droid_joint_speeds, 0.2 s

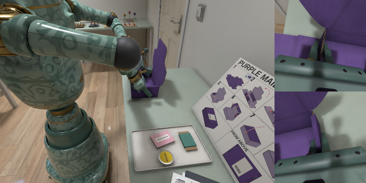R joints 90 10 -122 99 61 -81 136, 496 -29 23, 56 -1 -83, -2 -100 0, 9. L joints 79 43 -108 110 45 -71 109, 517 181 28, 58 -4 -81, -6 -100 1, 15. Torso joints 310. Base. Camera 374 -680 505, 7 81 -58, 100 -9 -1

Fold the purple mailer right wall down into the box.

[0.00, 0.00, 0.00, 0.00, 0.00, 0.00, 0.00, 0.94, 0.00, 0.00, 0.00, 0.00, 0.00, 0.00, 0.00, 1.00, 0.000, 0.000, 0.000, 0.00]
